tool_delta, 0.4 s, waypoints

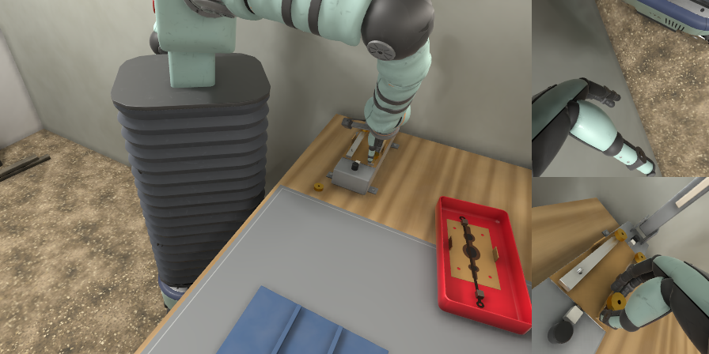R 296 530 742, 0 100 0, 45 0 89, 28, tips 13 19 104, 20 59 105, 5 59 105. L -321 866 1252, -72 67 18, -69 -71 -13, 81, tips 13 10 103, 18 -89 104, 3 -89 105. Base. Camera 1366, 2 64 77, 100 -3 0

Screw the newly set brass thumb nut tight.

R496502496500500392500t500500500i500500500m500499500 L500499500500500500500 B500500500
